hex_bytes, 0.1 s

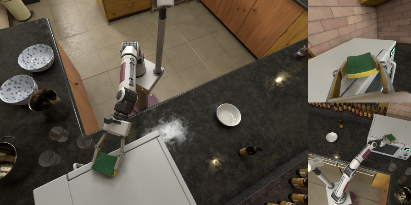R -178 691 58, -27 28 -92, -96 0 29, 82. Camera 2050, 2 90 43, 100 -3 0

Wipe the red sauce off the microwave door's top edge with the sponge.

7ED8038178008008006F5
